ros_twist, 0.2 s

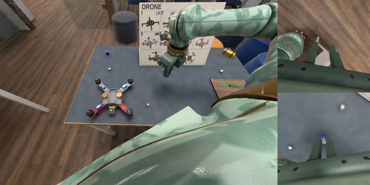R 351 -299 92, 0 -1 -100, 18 -98 1, 13. L 438 519 121, 0 0 -100, 100 3 0, 31. Base. Head -29 60. Camera 150 -32 435, 44 -24 -87, -48 -88 0

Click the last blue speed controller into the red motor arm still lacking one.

right_twist: {linear: {x: 0.002, y: 0.223, z: 0.008}, angular: {x: 0.02, y: 0.03, z: 0.08}}
right_gripper: {position: 0.000}
left_twist: {linear: {x: 0.000, y: 0.000, z: 0.000}, angular: {x: 0.00, y: 0.00, z: 0.00}}
left_gripper: {position: 0.031}
cmd_vel: {linear: {x: 0.000, y: 0.000}, angular: {z: 0.00}}
head: {pan: 0.00, tilt: 0.00}
